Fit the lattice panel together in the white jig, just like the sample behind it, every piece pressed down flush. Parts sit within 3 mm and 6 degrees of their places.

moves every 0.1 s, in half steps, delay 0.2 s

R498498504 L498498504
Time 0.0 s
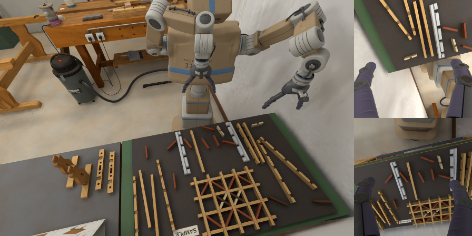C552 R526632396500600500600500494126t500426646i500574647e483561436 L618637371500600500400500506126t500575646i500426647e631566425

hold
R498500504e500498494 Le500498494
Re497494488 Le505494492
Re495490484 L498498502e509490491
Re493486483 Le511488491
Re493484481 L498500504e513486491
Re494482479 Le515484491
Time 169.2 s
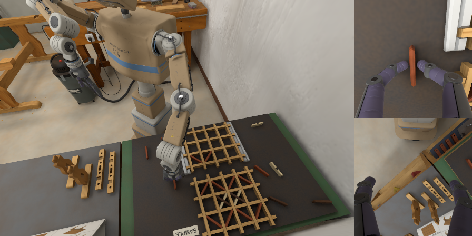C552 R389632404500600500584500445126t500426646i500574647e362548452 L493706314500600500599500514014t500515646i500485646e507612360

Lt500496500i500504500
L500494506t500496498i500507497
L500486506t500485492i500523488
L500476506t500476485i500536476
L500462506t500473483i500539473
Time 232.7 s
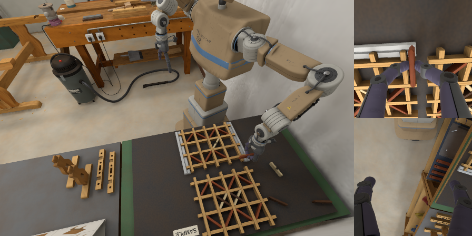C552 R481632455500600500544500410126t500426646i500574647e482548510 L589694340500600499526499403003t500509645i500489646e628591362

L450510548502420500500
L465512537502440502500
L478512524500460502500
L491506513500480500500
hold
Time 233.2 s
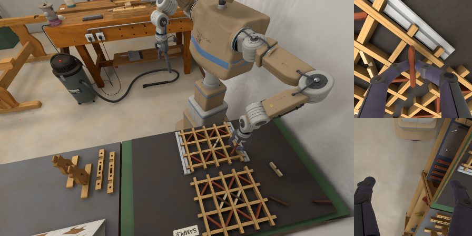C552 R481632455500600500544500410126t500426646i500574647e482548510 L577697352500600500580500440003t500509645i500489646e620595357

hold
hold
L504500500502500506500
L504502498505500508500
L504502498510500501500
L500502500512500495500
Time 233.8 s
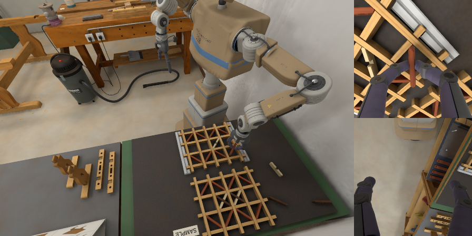C552 R481632455500600500544500410126t500426646i500574647e482548510 L576698352498600501583503445003t500509645i500489646e620595357

L496504500508500495500
L498506500
L500506500
L500504500
L502508502496500504500
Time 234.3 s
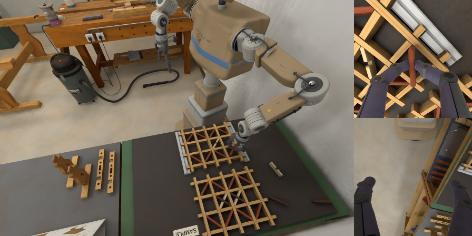C552 R481632455500600500544500410126t500426646i500574647e482548510 L576700352500600508583504445003t500509645i500489646e617596356

L502512504489500507500
L502508504
R502498502
hold
hold
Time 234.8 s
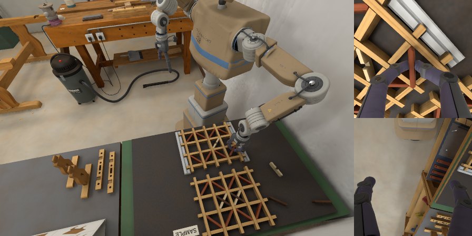C552 R482632455500600500544500410126t500426646i500574647e482548510 L576702352497600503583504445003t500508645i500489646e618596356

L502500502t500480489i500533480
L502498502t500493497i500513495
Lt500501500i500499500
L502494502500502500500t500503500i500497500
L502482502498514500500t500505500i500496500
L500468502498530500500t500518500i500484499
L498468502498552502500t500518501i500482499
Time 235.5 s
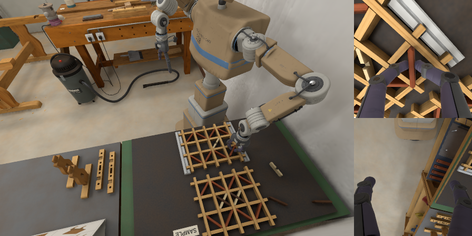C552 R482632455500600500544500410126t500426646i500574647e482548510 L576702352497600503582505443009t500511645i500485647e619595357

L498476502496574502500t500513501i500487500
L498488500494586500500i500496500
L498494500494594500500
L498498500496592500500
L496496500496592498500
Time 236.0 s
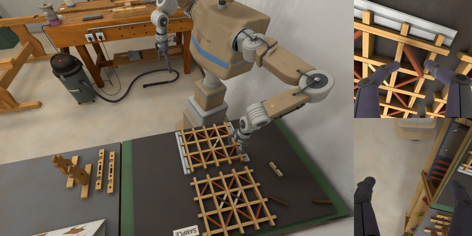C552 R482632455500600500544500410126t500426646i500574647e482548510 L575696351498600502543503410043t500529646i500470646e620594357

L498496500496592498500
L498498500496586498500
L498502502498564500500
L500506502498542500500
L502510502500522500500
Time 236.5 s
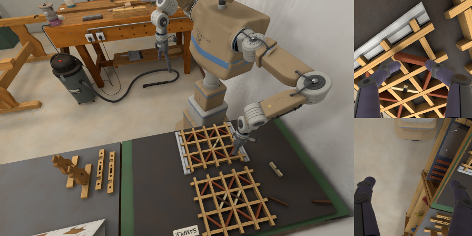C552 R482632455500600500544500410126t500426646i500574647e482548510 L575696350500600500462500408042t500529646i500471646e618595356

L502514502500506500500
L502520504
L502526502i500500501
L500526502
L500524504
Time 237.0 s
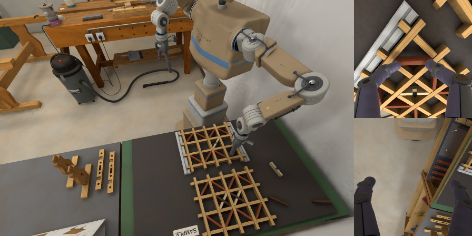C552 R482632455500600500544500410126t500426646i500574647e482548510 L575699350500600500444500417042t500530646i500471646e617596356

L500516504
L502508504i500501502
L502486504t500498500i500503501
L500464502t500494499i500508499
L500466502t500501500i500499500
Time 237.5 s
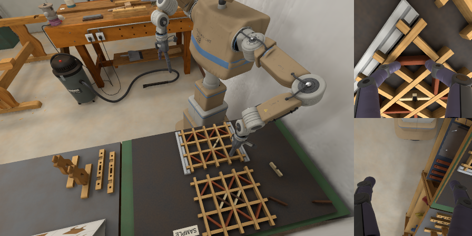C552 R482632455500600500544500410126t500426646i500574647e482548510 L575702350500600500444500417041t500529646i500471646e616597355

L502480504
Li500496501
hold
L502496502t500494500i500505500
L510492495498498498500t500490500
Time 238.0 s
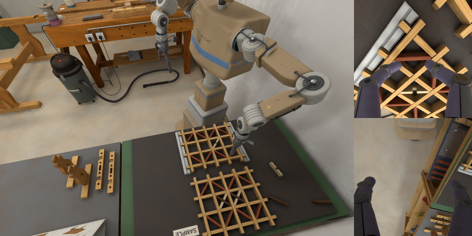C552 R482632455500600500544500410126t500426646i500574647e482548510 L575698350500600500444500417041t500530646i500472647e618595356

L527486484496494496500t500495500i500505500
L553484466494488494500t500495500i500505500
L574484452493484489500t500499500i500501500
L589480441493482487500t500492498i500510497
L598476431491482487500t500499500i500503500
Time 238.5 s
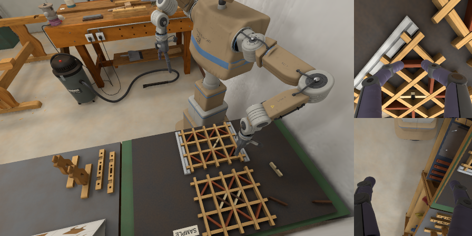C552 R482632455500600500544500410126t500426646i500574647e482548510 L583695344504600497450500414027t500521646i500478647e622592358

L600474430489482487500t500494498i500511497
L600474434487480487500t500502501i500498501
L600474434487480487500t500502501
L600474434487482487500e509496507
L600474430487482487500i500498501e504504502
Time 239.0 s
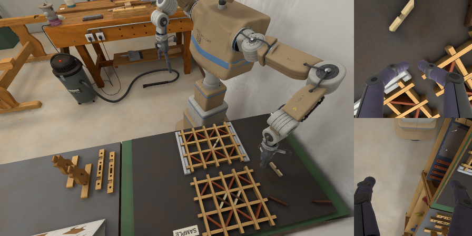C552 R482632455500600500544500410126t500426646i500574647e482548510 L606690327515599491464497407014t500516645i500486645e628588362

L600474432485482487500
L598474433485482487500
L598474433485482489500
L596476433483482489500
L598474433483482489500
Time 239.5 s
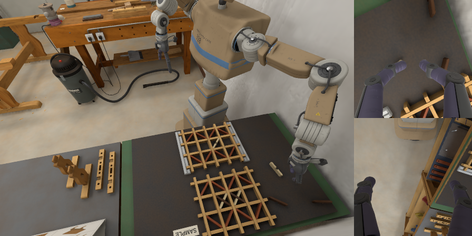C552 R482632455500600500544500410126t500426646i500574647e482548510 L635684306529594483481489402022t500519646i500481647e628588362

L591476437483484489500
L581480444485484491500
L557484460489488493500
L534488475492494493500
L515492489494498496500
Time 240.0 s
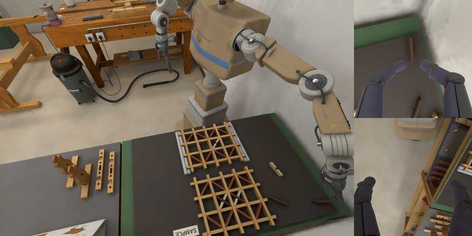C552 R482632455500600500544500410126t500426646i500574647e482548510 L658679290538590477494478403022t500519646i500481647e619595357

L502494498
hold
hold
hold
hold
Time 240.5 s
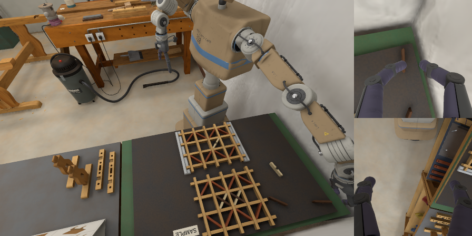C552 R482632455500600500544500410126t500426646i500574647e482548511 L662677286541588475496474403022t500519646i500481647e611604354

R502502504e499512492 L499500508
R502514504e491534489 L499512508e496522500
R502530504e485558489 L499528508e494540500
R502544504e483574487 L497542508e494552500
R502552502e483578485 L499550508e498554500
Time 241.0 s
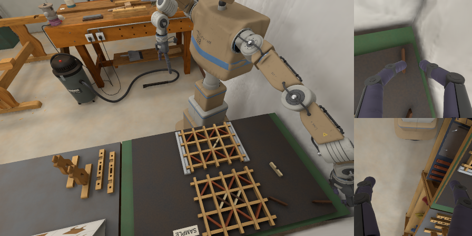C552 R482636455500600500544500410126t500426646i500574647e479555510 L662681286542587475496474403022t500519646i500481647e611608354

R502550504e487572485 L501548508e498550500
R502544504e493562487 L502542506e498546500
R502538504e497554490 L501536508e498544500
R502536504e501546492 L499534508e498540500
R502536504e502540494 L499532508e498540500
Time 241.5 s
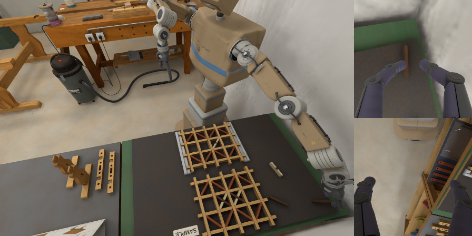C552 R482649455500600500544500410126t500426646i500574647e475573508 L662694286542587475496474403022t500519646i500481647e611620354

R502526504e506532494 L500524506e498534498
R502512504e508520495 L500510506e498522498
hold
hold
hold
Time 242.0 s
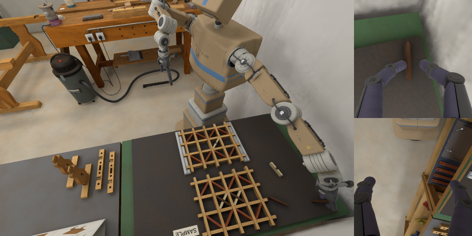C552 R482654455500600500544500410126t500426646i500574647e475579508 L662700286542587475496474403022t500519646i500481647e611626354

hold
L497524510t500495500i500505500
L497544514
L499534514500500502500t500495500i500505500
L499510510t500495500i500505500
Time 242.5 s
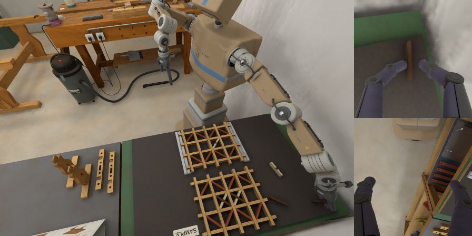C552 R482655455500600500544500410126t500426646i500574647e475579508 L662705287542587475496474403015t500516646i500484647e612627355

Lt500495500i500505500
Lt500495500i500505500
Lt500495498i500509497
L502494506t500484491i500525486
L502488506t500475484i500538474
